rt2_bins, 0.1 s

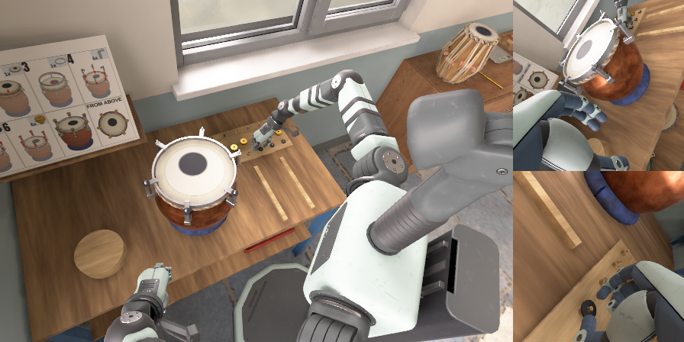R 437 -431 21, 1 0 -100, 54 84 0, 13, tips 14 21 90, 14 58 91, 5 37 62, -8 34 56. L 397 241 322, -3 -1 -100, -51 86 0, 43, tips 13 -12 105, 20 -67 105, 5 -67 105, -8 -34 55. Base. Camera 246 316 1012, 13 -54 -83, -90 -42 13

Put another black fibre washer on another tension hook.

0 128 128 127 128 128 128 212 128 128 128 128 128 128 128 128 128 128 128 128 128 128 128 128 128 128 119 128 128 128 128 128 128 128 128 128 128 128 128 128 128 128
